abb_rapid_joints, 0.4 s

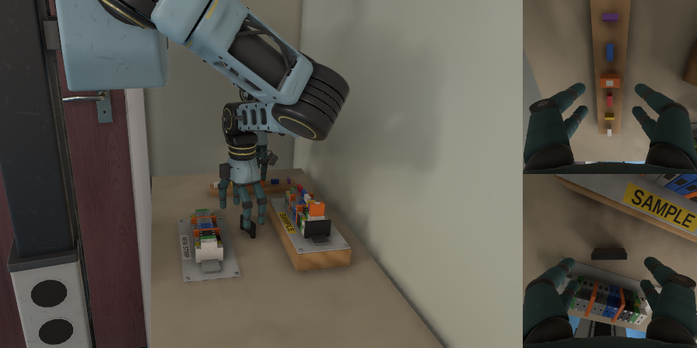R joints 56 8 -107 94 -127 74 -6, 290 41 65, 0 0 -100, 21 -98 0, 92, tips 18 -54 131, 19 54 131, -19 54 131, -19 -54 131. L joints 79 51 -125 99 -107 49 -43, 400 266 64, -1 0 -100, -16 -99 0, 66, tips 18 41 131, 19 -41 131, -19 -41 131, -19 42 131. Torso joints 857. Base. Camera -5 -832 542, 34 86 -39, 94 -35 3
T_ROB_R: MoveAbsJ [56.3,8.2,-106.6,93.9,-126.6,73.9,-6.0], vmax, fine, tool0;
T_ROB_R: g_MoveTo 92.4;
T_ROB_R: Set_thumb [18.5,-54.4,130.9];
T_ROB_R: Set_index [18.6,54.2,131.1];
T_ROB_R: Set_middle [-18.6,53.7,131.3];
T_ROB_R: Set_ring [-18.6,-53.9,131.0];
T_ROB_L: MoveAbsJ [78.8,51.3,-124.9,98.7,-107.3,48.9,-42.9], vmax, fine, tool0;
T_ROB_L: g_MoveTo 65.9;
T_ROB_L: Set_thumb [18.3,41.2,131.4];
T_ROB_L: Set_index [18.6,-40.9,131.5];
T_ROB_L: Set_middle [-18.6,-40.7,131.4];
T_ROB_L: Set_ring [-18.6,41.6,130.7];
Set_torso [856.9];
Set_base [0.0,0.0,0.0];

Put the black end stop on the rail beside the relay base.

T_ROB_R: MoveAbsJ [53.9,6.9,-108.2,89.1,-128.1,70.8,-7.3], vmax, fine, tool0;
T_ROB_R: g_MoveTo 68.1;
T_ROB_R: Set_thumb [18.5,-42.4,131.0];
T_ROB_R: Set_index [18.6,42.2,131.1];
T_ROB_R: Set_middle [-18.6,42.7,131.3];
T_ROB_R: Set_ring [-18.6,-41.9,131.0];
T_ROB_L: g_MoveTo 65.3;
T_ROB_L: Set_thumb [18.3,41.0,131.4];
T_ROB_L: Set_index [18.6,-40.5,131.5];
T_ROB_L: Set_middle [-18.6,-41.5,130.6];
T_ROB_L: Set_ring [-18.6,41.3,130.8];
Set_base [0.1,0.0,0.0];
